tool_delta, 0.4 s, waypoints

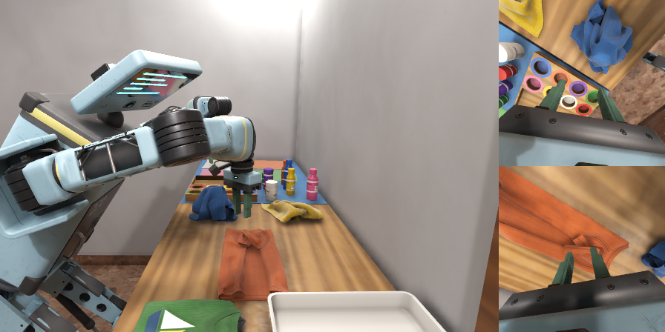R -14 340 913, 3 100 -1, -68 3 73, 32. L -111 265 1289, 0 100 0, -93 0 -38, 60. Base. Camera 455, 0 22 98, 100 -2 0

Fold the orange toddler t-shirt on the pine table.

R444540520498502551500 L499500499500500500500 B500500500
